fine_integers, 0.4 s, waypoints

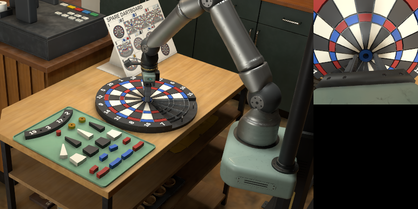R 506 -189 48, 0 0 -100, 35 -94 0, 47. Base. Camera 75 1518 1029, 19 -84 -50, -96 -26 7
50565,-18915,4805,30888,5603,13,4743,0,0,0

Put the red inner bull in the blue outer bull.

53644,-14556,7434,30916,5424,28,2743,-12,-13,0
